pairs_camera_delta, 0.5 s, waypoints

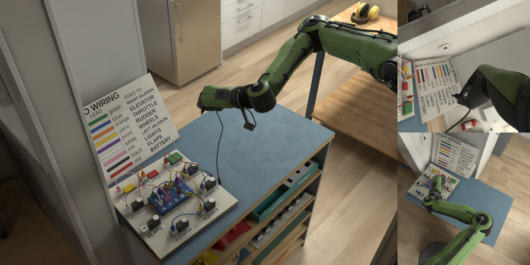R 18 -81 1179, -28 18 94, -93 -30 -22, 0, tips 16 38 124, 17 55 125, 6 45 63, -10 43 56. Base. Camera 1941, -4 -75 -66

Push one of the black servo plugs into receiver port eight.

position x=+45 y=-26 z=+51 rotation rx=+2.2 ry=+17.9 rz=+12.0 thumb thumb_x=+1 thumb_y=+19 thumb_z=-7 index index_x=+3 index_y=-19 index_z=-8 middle middle_x=+0 middle_y=+0 middle_z=+0 ring ring_x=+0 ring_y=+0 ring_z=+0 | base forward=+0 left=+0 turn_left=+0.0
